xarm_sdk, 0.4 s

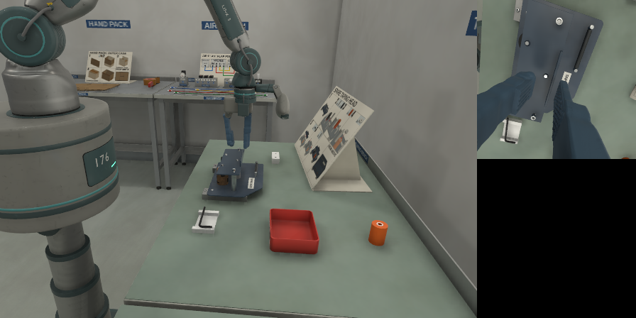R 514 209 993, 1 0 -100, 100 4 1, 30. Base. Camera 615 -716 1324, -12 92 -38, 99 13 1
arm.set_servo_cartesian([514.2, 208.6, 992.9, 179.7, 0.0, 92.2])
arm.set_gripper_position(280)
base.move(0.0, 0.0, 0.0)

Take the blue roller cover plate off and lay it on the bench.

arm.set_servo_cartesian([512.1, 208.4, 955.0, 179.7, 0.1, 92.2])
arm.set_gripper_position(129)
